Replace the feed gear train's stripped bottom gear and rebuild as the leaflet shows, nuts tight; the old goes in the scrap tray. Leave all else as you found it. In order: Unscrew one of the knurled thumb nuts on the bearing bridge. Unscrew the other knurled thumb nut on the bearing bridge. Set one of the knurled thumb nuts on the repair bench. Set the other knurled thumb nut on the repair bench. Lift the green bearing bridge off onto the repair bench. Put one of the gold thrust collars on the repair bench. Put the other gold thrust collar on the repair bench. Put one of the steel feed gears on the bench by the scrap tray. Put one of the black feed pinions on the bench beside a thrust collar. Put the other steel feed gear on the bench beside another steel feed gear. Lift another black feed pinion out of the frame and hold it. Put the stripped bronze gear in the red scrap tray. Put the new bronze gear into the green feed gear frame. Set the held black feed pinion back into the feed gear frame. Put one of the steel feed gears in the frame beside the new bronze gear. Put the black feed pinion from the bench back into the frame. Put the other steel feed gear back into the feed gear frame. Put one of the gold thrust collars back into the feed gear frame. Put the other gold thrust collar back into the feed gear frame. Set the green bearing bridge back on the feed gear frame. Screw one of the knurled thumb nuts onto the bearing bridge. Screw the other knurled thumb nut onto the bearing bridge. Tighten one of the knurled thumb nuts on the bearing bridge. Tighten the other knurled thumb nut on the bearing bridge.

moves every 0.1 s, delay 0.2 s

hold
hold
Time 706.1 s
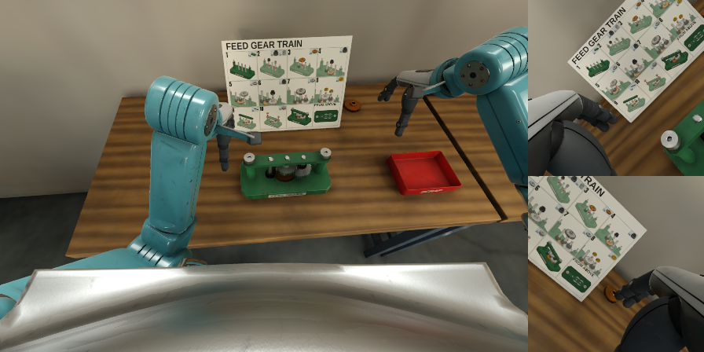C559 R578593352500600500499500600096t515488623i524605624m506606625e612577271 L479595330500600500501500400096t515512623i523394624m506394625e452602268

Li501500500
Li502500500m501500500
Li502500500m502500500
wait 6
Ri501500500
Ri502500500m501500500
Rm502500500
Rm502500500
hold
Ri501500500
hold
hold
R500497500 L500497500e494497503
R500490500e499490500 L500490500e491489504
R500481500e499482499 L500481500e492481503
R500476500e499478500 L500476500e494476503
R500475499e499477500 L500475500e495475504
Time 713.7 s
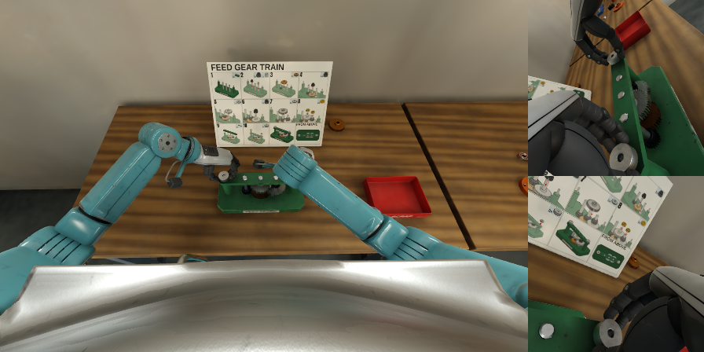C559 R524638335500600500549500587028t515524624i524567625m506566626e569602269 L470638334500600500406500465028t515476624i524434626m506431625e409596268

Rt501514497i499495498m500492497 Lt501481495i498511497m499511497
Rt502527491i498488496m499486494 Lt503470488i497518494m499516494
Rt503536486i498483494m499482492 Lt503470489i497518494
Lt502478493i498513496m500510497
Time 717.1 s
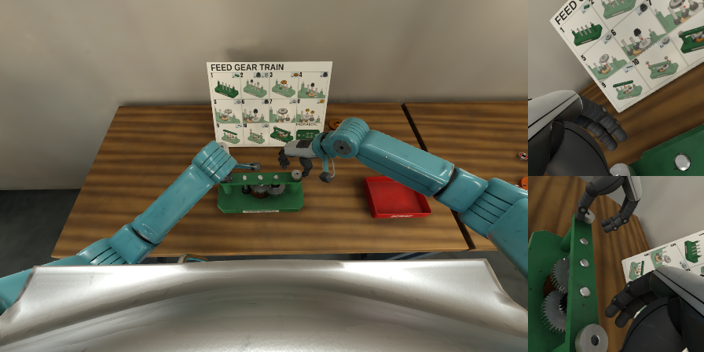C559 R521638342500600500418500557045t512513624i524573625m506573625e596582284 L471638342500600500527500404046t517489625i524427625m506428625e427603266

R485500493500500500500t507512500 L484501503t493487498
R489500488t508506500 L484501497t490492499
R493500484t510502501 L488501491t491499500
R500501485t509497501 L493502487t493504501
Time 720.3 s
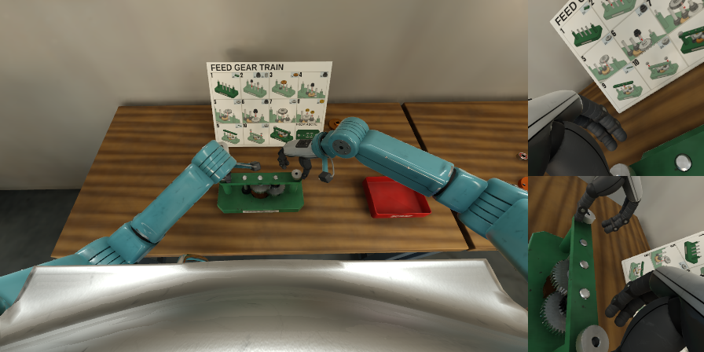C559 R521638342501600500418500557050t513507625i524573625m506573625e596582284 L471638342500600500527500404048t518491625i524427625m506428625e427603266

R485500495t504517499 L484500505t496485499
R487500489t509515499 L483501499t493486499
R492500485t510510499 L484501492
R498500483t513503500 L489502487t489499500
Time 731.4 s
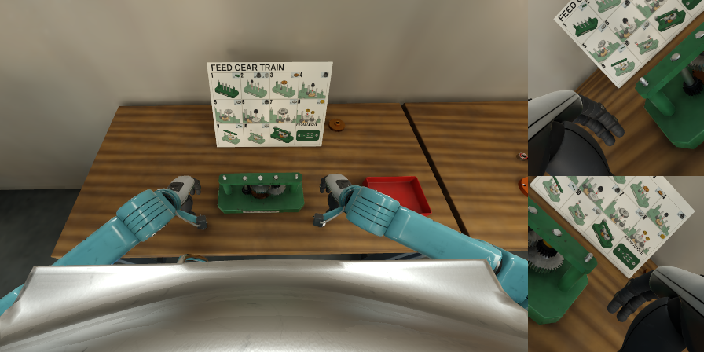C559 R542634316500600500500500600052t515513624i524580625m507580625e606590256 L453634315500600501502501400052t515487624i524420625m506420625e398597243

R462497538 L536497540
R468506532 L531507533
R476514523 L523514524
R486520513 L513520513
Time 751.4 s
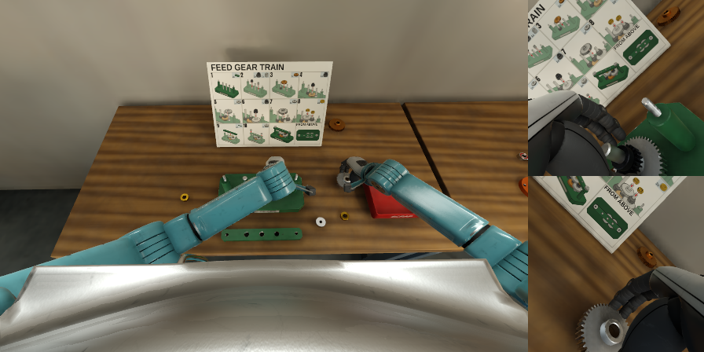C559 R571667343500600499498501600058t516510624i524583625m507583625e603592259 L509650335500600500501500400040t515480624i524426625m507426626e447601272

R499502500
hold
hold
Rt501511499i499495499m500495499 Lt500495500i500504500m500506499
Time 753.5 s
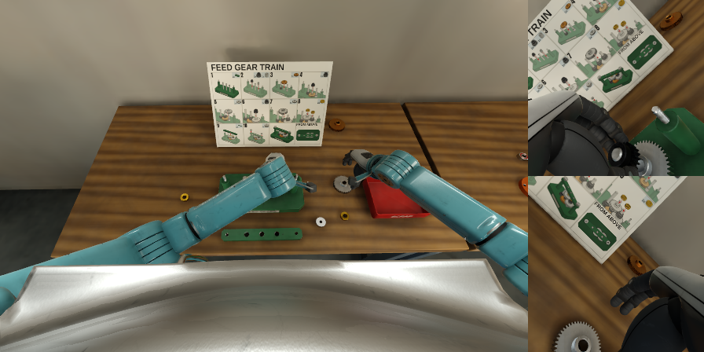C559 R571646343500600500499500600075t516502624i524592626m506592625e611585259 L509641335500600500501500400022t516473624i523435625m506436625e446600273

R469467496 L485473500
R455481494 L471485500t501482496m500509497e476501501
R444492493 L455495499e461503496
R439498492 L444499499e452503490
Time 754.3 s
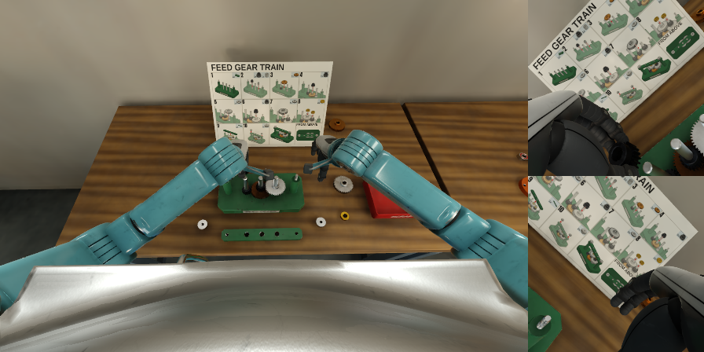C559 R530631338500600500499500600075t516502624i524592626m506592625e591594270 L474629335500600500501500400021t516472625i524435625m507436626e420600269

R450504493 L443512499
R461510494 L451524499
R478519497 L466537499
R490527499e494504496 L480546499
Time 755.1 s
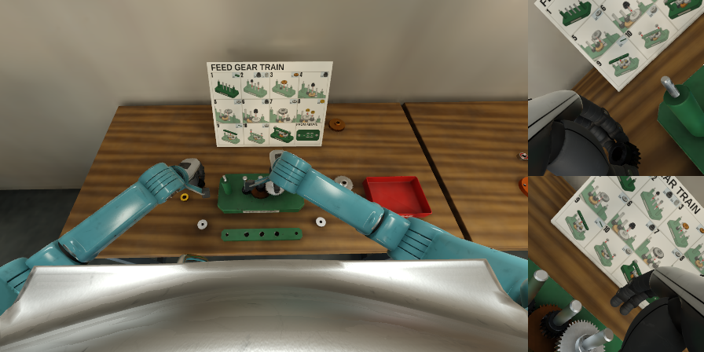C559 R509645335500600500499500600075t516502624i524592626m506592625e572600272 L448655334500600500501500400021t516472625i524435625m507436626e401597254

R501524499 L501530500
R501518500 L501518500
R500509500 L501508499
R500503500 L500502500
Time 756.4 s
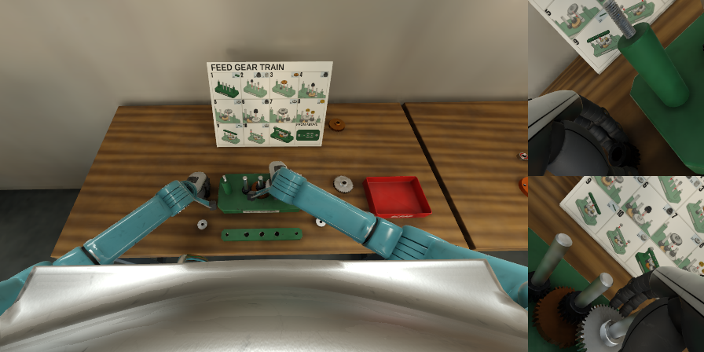C559 R509655335500600500499500600064t515507624i524586626m506586625e570602269 L448669334500600500501500400024t515474624i524433625m506435626e406599254

Rt500501500i499500500m500499500 Lt500509500i500492500m500489500
Rt500509500i499497500m500497500 Lt500510500i500495500m500489500
Rt501519499i499494500m500494499 Lt500508500m500492499
Rt501524497i500490499m500490498
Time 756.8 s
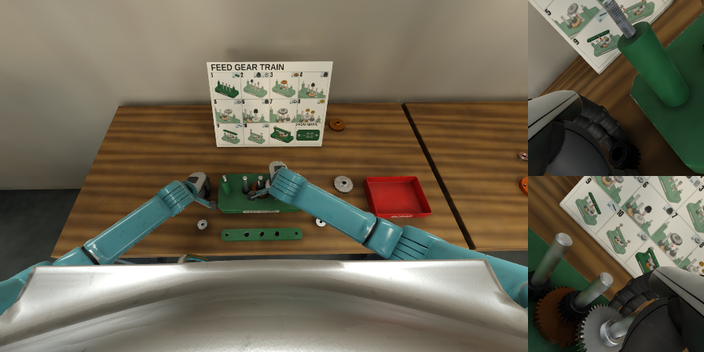C559 R509655335500600500499500600062t515507624i524583626m506583625e570602269 L448669334500600500502500400037t515479624i524426625m506427625e406599254

R500499500t501522498 Lm501500500
R500494501t501522497i499488499m500488498 L500495500t501494500i500502500
R500487501 L500486500t501485498i499505499m500506499
R500476501 L500471500t502478496i499509498m499509498
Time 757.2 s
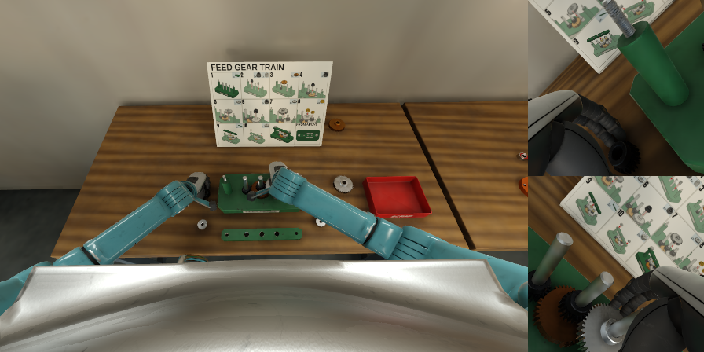C559 R509655335500600500499500600058t515510624i524583625m507583625e570602269 L448668334500600500502500400044t515484624i524426625m507422625e405599254

R500468500e505495508 L500459500t501481496i499508498m499509498
R500463500 L500450500t499509501i501495501m500499501
R500463500 L502446501t499516503i501492502
R501463500 L507447501
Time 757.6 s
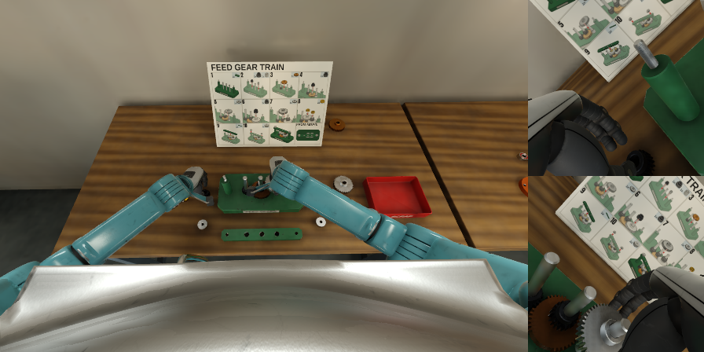C559 R509643335500600500499500600058t515510624i524583625m507583625e572600272 L448652334500600500502500400018t516465621i523433624m506430623e400596254

R504465500 L515453500e501495517
R515475499 L531466501
R527487499 L546481501
R542496497e538494491 L557492501
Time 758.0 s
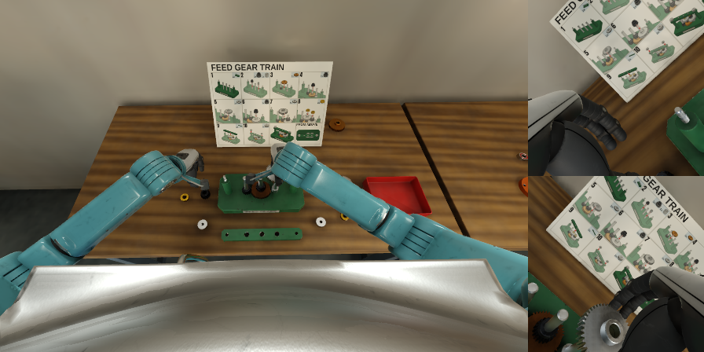C559 R512630335500600500499500600058t515510624i524583625m507583625e575599274 L455633334500600500502500400039t515481624i524426626m506426625e402595260

R552499496 L560497502
R557503496 L561499502
R556507496 L559501501
R549518496 L551505501e541501513
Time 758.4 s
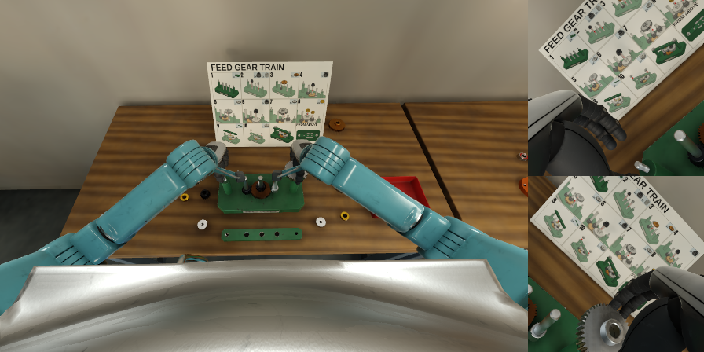C559 R532629333500600500499500600058t515510624i524583625m507583625e592595268 L480631335500600500502500400040t515481624i524426626m506426625e422600269

R538529497 L539510500
R524539498 L522519500
R512545499 L509527500
R504547499e494507492 L502530500
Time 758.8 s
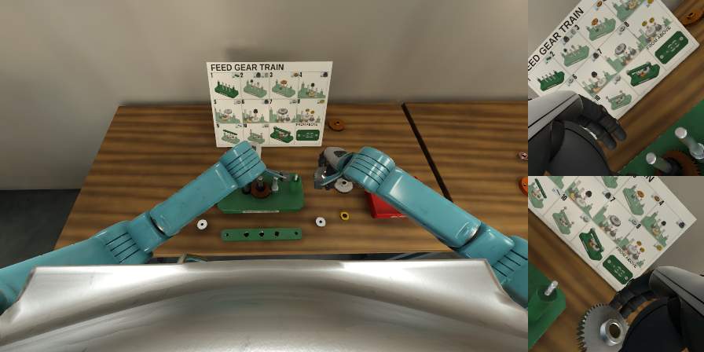C559 R548639332500600500498500600058t515510624i524583625m507583625e604591258 L496634335500600500501500400040t515481624i524426626m506426625e435601272

R501547500e489509495 L500530500
R500543500e487510496 L500530500
R499537499e487510497 L500529500
R499525500e490507499 L500524499
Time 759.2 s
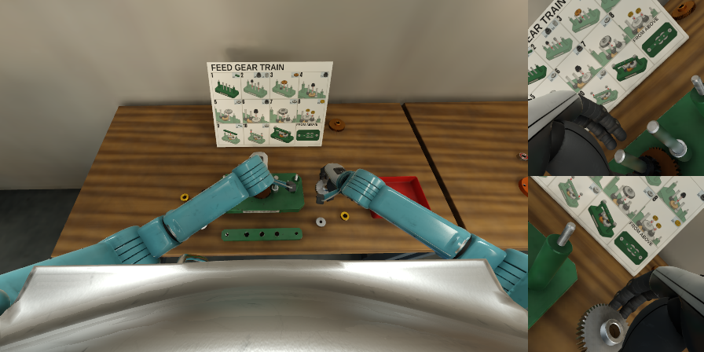C559 R550659332500600499498501600058t515510624i524583625m507583625e600595256 L497647335500600500501500400040t515481624i524426626m506426625e437602269

R500515500e494504499 L500518499
R500506500e498501499 L500509500
hold
L500500500
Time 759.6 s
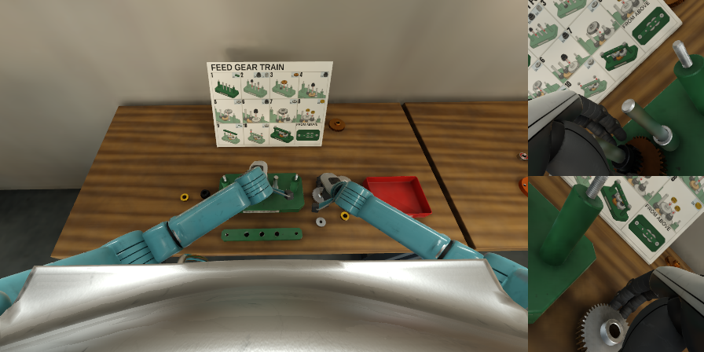C559 R550669332500600500498500600058t515510624i524583625m507583625e597597255 L497656335500600500501500400040t515481624i524426626m506426625e437603268

hold
R500501499t501517498i500492499m500492498 Lt500497500i500503500m500502500
Rt500506500i500497500m500497500 Lt500494500i500505500m500504500
R500500500t500499500i500501500m500501500 L499499500i500506500
Rt500499500i500501500m500501500 Lt500496500i500506500m500504500
R500501500t500498500i500502500m500502500 Lt500496500i500506500m500504501
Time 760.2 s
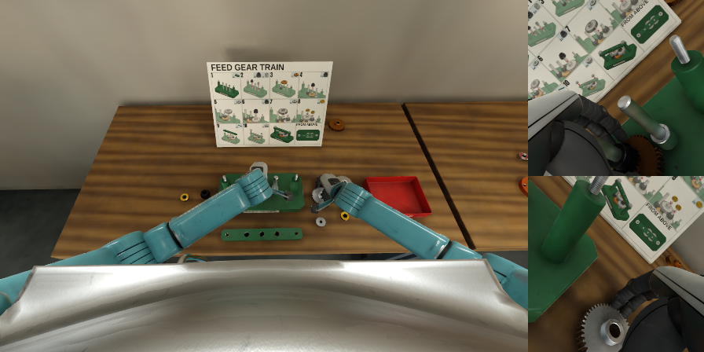C559 R550669332500600500499500600060t515509624i524583625m507583625e597597255 L497656335500600500501500400031t515476624i524430626m506429625e437603268

Rt500498500i500502500m500502500 L500501500i500506500m500504501
Rt500495500i500505500m500507500 Lt500501500i500503500m500505500
Rt500495500i500506500m500509500 Li500500499m500506500
Rm500509500 Lm500506500
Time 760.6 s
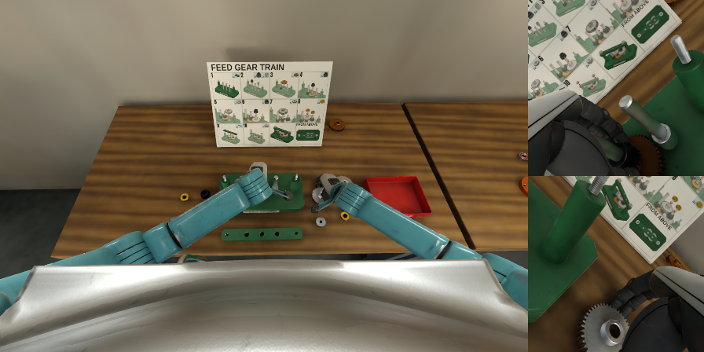C559 R550669332500600500498500600064t515506624i524586625m507585625e597597256 L497656335500600500501500400025t515474624i524435626m506433626e437603268

Rm500507500 Lt500498500i499503500m500501500
Lt500491498i499506499m500503498
Lt501484496i499509498m500506496
Rm500501501 L500499500t501484496i499509497m500507496
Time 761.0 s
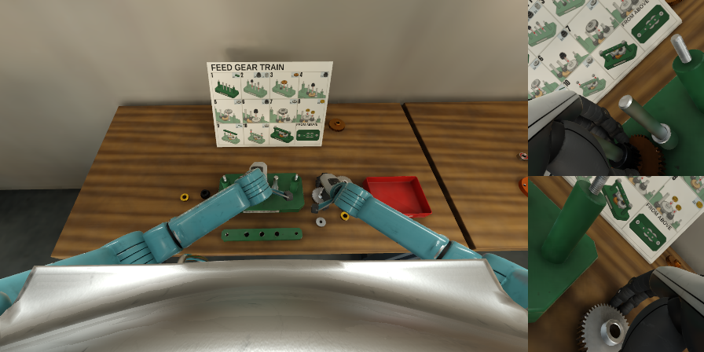C559 R550669332500600500499500600076t515502624i524591626m507594625e597597255 L497656335500600500502500400024t515476624i524435626m506437626e437603268

Rm500500501 L500494500t501488497i499508498m500505498
R500499500m500499501 L500487500
R500494500m500499500 L500478500
R500486500m500498500 L500470500
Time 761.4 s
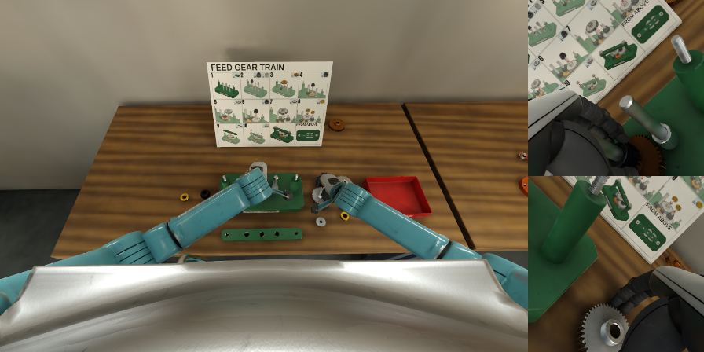C559 R550669332500600500499500600076t515502624i524591625m506594626e597597255 L497654335500600500501500400022t515473624i524436626m506437625e437603268

R500471500m500498500 L500465500
R500458500m500498500 L500465500t501487497m500506498e498495510
R500449501 L499465500t502485496i498510497m499507497
R499445501 L496466499t502483496m499508497
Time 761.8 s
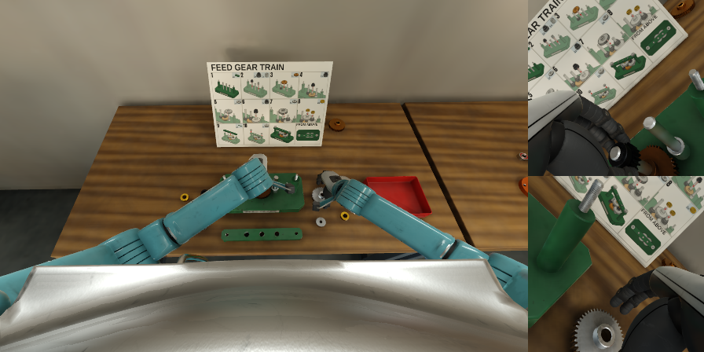C559 R550660332500600500499500600075t515502624i524591625m506592626e601595256 L497642335500600500501500400022t515473624i524436626m506437625e436602270

R493447501e508490513 L487474498t502483495
R483454500e498495518 L475485497m500507497
R467468502 L460494494i498510496
R452482503 L450497492
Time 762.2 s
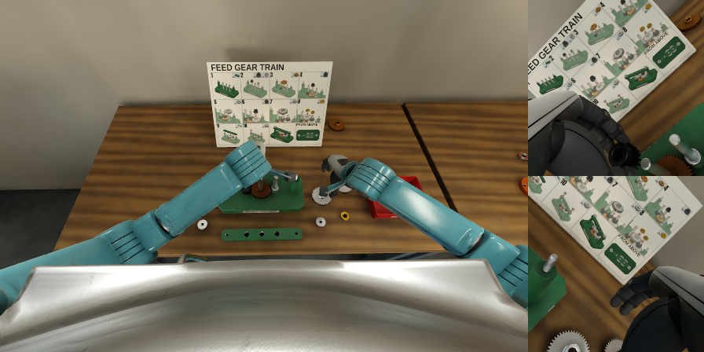C559 R546635332500600500499500600075t515502624i524591625m506592626e604591261 L491629334500600500501500400021t515473624i524437626m506438625e431601272

R443492503 L444498491
R439497503 L442498491e449491480
R438500503 L443498491e448486479
R438500503 L444498492e451482477
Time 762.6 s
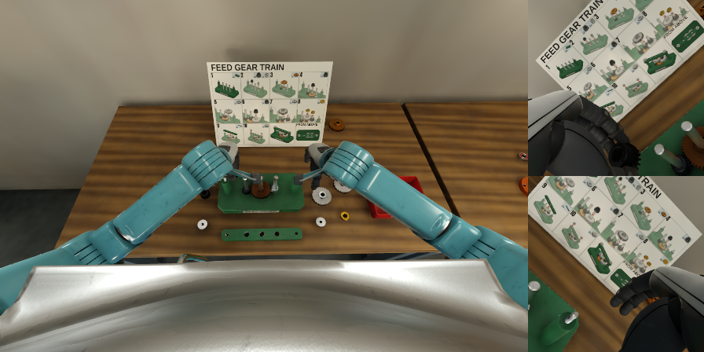C559 R524631333500600500499500600075t515502624i524591625m506592626e585597270 L469628331500600500501500400021t515473624i524437625m506438625e412599264

R445502503 L449498492e457480478
R455506502 L457498493
R471516501 L470498495i498511497m500506498
R485525501 L483499497
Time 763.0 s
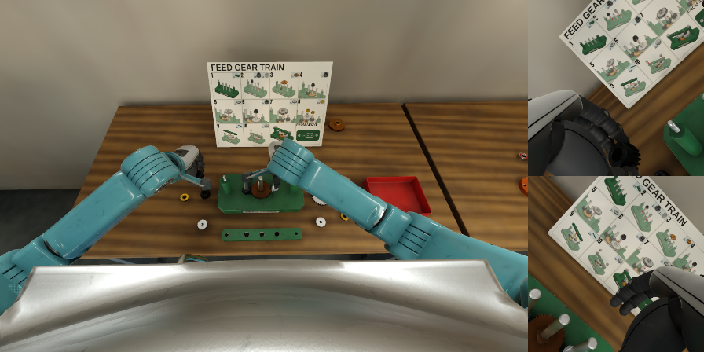C559 R503631335501600500499500600075t515502624i524591625m506592626e565599276 L449627328500600500501500400021t515473624i524437625m506438625e393591255

R495530500 L492500499
R499531499
R501530500e502502495
R500530500e501502497
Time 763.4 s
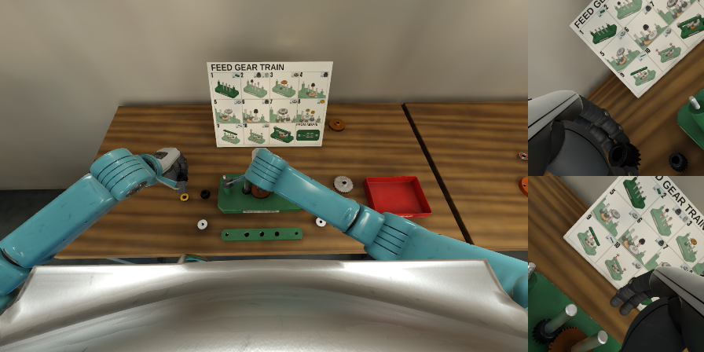C559 R497643335500600500499500600075t515502624i524591625m506592626e561601274 L442627327500600500501500400021t515473624i524436625m506437625e389588252

R501530500
R500529499
R500524500
R500518500
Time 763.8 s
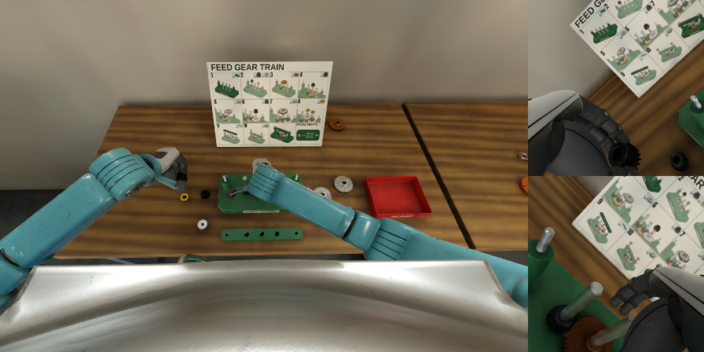C559 R497654335500600500499500600075t515502624i524591625m506592626e560601272 L442627327500600500501500400021t515473624i524436625m506437625e389588252

R500509500
R500503500
hold
hold
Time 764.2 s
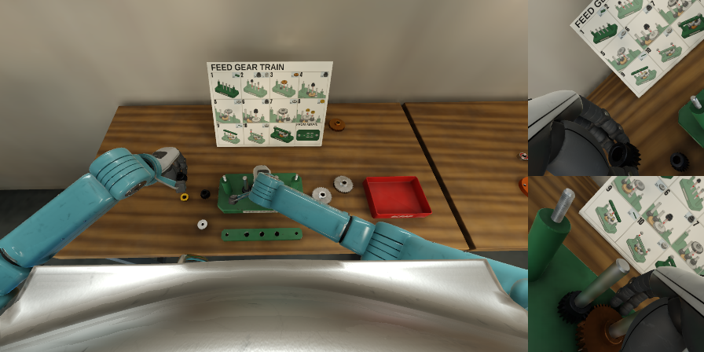C559 R497661335500600500498500600075t515502624i524591625m506592626e559602271 L442627327500600500501500400021t515473624i524436625m506437625e389588253

R500499500t500503500i500498500m500497500
Rt500505500i500495500m500495500
hold
Rt500505500i500495500m500495500
Rt500505500i500495500m500495500
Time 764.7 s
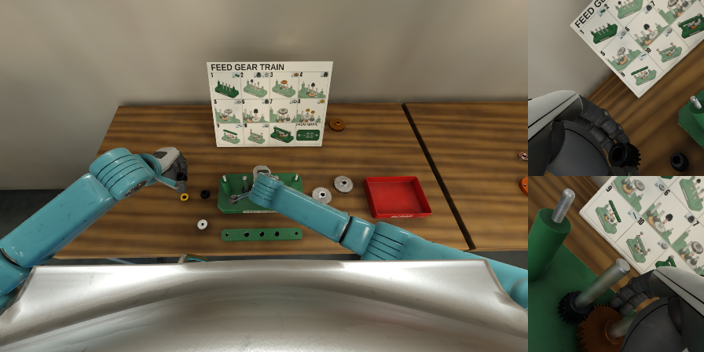C559 R497661335500600500499500600067t515505624i524587625m506587626e559602271 L442627327500600500501500400021t515473624i524436625m506437625e389588253

Ri500495500m500495500
R500501501t500499500i500495500m500495500
Rt500505500i499498500m500498499
Rt501514500i499495500m500495499
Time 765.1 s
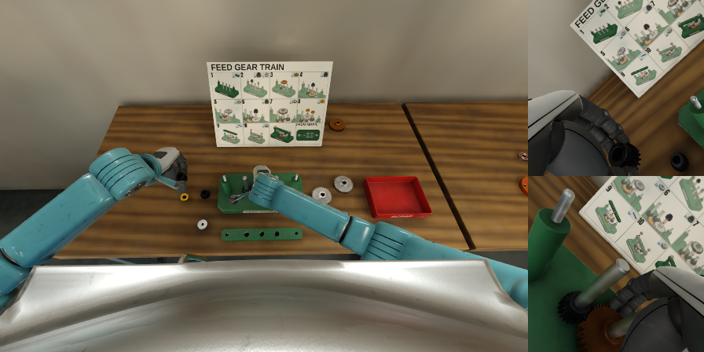C559 R497661335500600500499500600061t515508624i524583626m506584626e559602271 L442627327500600500501500400021t515473624i524436625m506437625e389588253

R500500499t501523498i499492499m500492498
Rt501523497i499491499m500491498
Rt501523497i499489499m500489498 Lt501483495m500505498
hold
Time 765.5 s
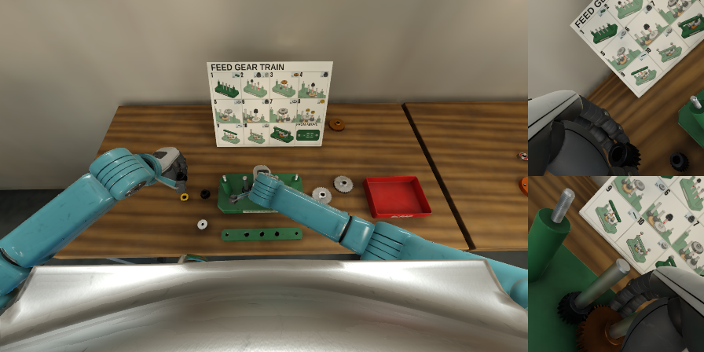C559 R497661335500600500499500600058t515509625i524582625m506583625e559602272 L442627327500600500501500400021t515473624i524436625m506437625e389588253

R501499500
R501493500
R500485501
R500474501
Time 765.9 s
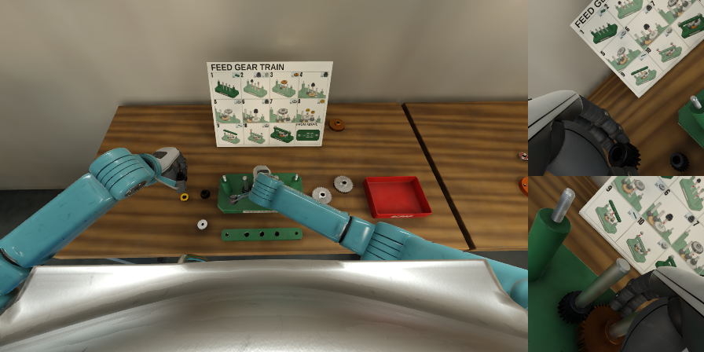C559 R497661335500600500499500600058t515510624i524583625m506583625e559602271 L442627327500600500501500400021t515473624i524436625m506437625e389588252

R500466500
R500461500500499500500e506495509
R500460501e504494511
R500459500e501494510
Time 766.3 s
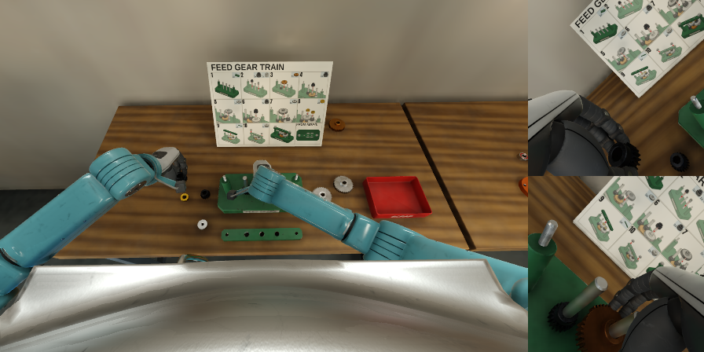C559 R497647335500600500498500600058t515510624i524582625m506583625e561601273 L442627327500600500501500400021t515473624i524436625m506437625e389588253

R501460500e499495510
R507467500500502500500e502496507
R515477499500504500500e508498503
R530488499500508500500e518500496
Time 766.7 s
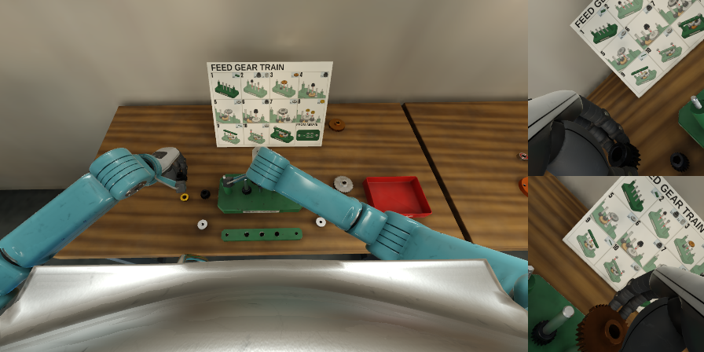C559 R498632335500600500499500600058t515510624i524582625m506583625e563599277 L442627327500600500501500400021t515473624i524436625m506437625e389588252

R544497498500511499500e527503490
R555502498500514499500e534503485
R560503497500515500500e537501482
R563502497500516500500e538499480
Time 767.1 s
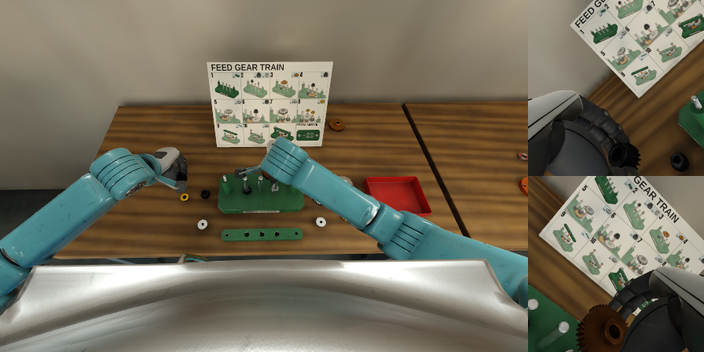C559 R512629334500600500511500599058t515510624i524582625m506583625e573600273 L442627327500600500501500400021t515473624i524436625m506437625e389589252

R563502497500516499500e537496480 Li498512496m500505499
R563503497500516499500e536494480
R563503497500516500500e534492480
R563502497499516500500e533490480
